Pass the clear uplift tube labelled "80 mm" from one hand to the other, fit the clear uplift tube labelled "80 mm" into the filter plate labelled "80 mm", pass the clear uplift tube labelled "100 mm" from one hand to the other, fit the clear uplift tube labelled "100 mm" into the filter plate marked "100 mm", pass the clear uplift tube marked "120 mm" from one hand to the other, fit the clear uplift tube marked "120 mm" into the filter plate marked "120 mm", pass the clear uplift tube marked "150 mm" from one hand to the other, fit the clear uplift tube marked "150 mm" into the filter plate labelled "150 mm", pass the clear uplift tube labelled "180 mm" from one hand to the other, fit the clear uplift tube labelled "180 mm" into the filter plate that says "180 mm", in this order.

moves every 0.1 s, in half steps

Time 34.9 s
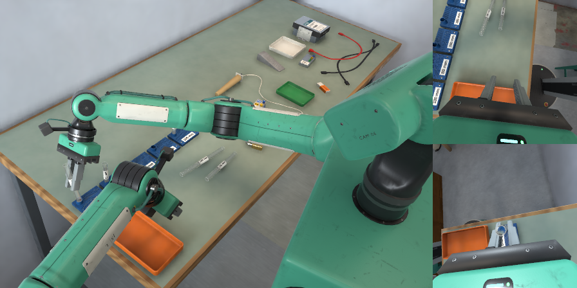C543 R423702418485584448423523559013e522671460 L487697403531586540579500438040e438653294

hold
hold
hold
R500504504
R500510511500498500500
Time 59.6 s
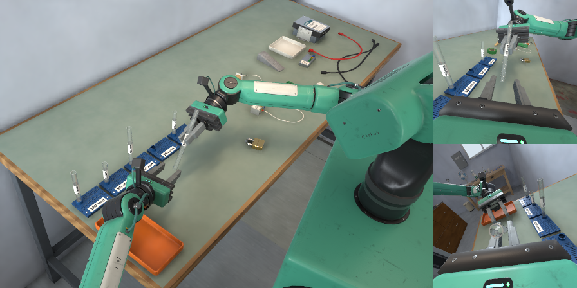C543 R491689455444531424427524564013e614670489 L483698434543526587590501456040e455692294

R449506533531488478500 L470484438
R434508544540484471500 L482490460501502498500
R429508551544482466500 L494494482
R428510553546484467500 L500498494
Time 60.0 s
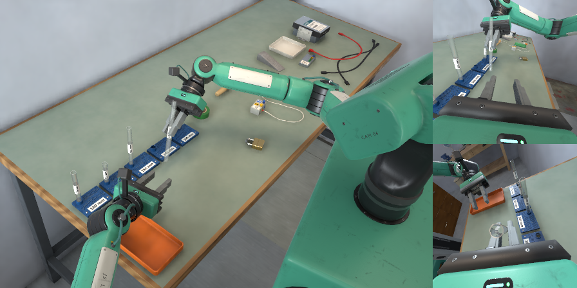C543 R478691465461560430424523561013e591670492 L479696425543525587589500455040e455692285

R431510552545484469500
R444512542539486473500 L503498497
R459514531530490480500
R480512518517494490500
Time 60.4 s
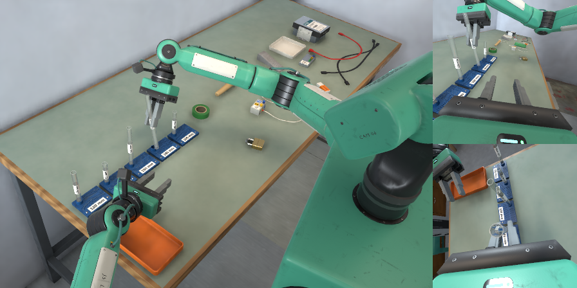C543 R466694475482583446423522560013e566664491 L479696425543525586589500455040e455692285

R493506506506498496500
hold
R502500496
R502500496
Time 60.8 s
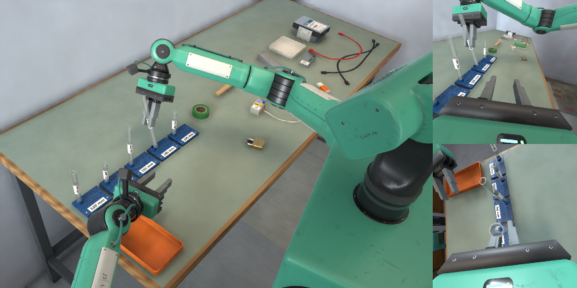C543 R465695476484584448423522560013e564664490 L479696425543525586589500455040e455692285

hold
hold
hold
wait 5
R500500496501498498500
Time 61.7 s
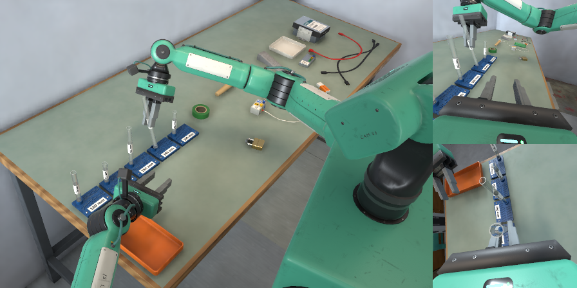C543 R465695476484584448423522560013e564664490 L479696425543525586589500455040e455692285

R496504494
R493506495
R496508498
R495508502
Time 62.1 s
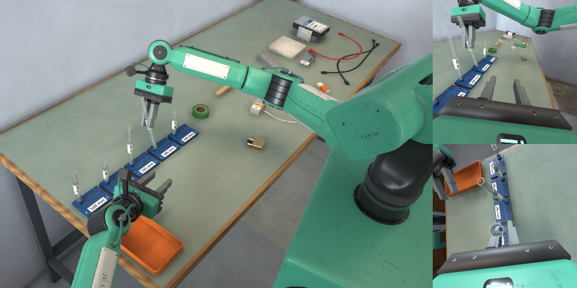C543 R464696476486584448423524559013e562664489 L479696425543525586589500455040e455692285

R492508503
R492508503502500505500
R494508500505500509500
R502506496509502510500
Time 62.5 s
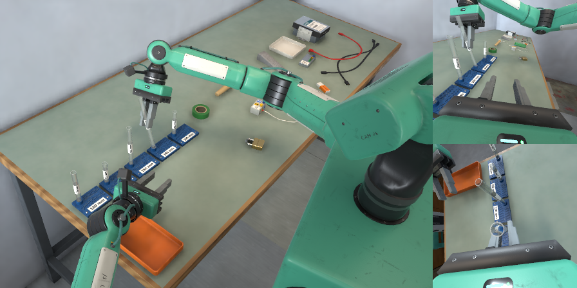C543 R463696476485584448422522559013e561664489 L479696425543525586589500455040e455692285

R507506494510502513500e527500509
R509508493511500515500
R509510493512500514500
R510514491512500514500
